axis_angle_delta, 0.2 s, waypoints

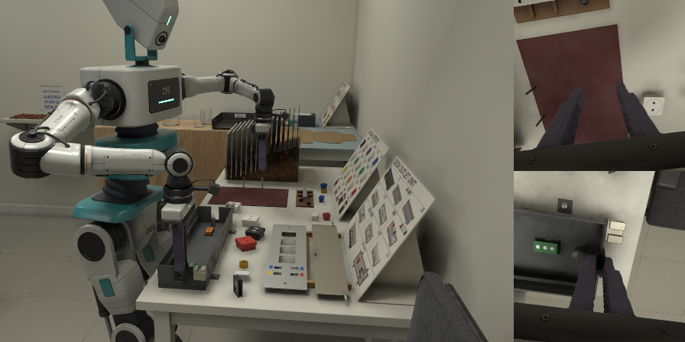R 364 -373 68, 0 0 -100, 18 -98 0, 11. L 375 326 149, 0 0 -100, 19 -98 0, 50. Base. Camera 822 -1288 579, -27 93 -26, 96 28 1

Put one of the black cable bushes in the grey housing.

right position: 0.0 0.0 -1.0; rotation: 0.73 0.68 -0.09 0.4; gripper: 0.0
left position: 0.0 -0.1 0.0; rotation: -0.86 0.46 -0.19 0.2
base: 0.0 0.0 0.0
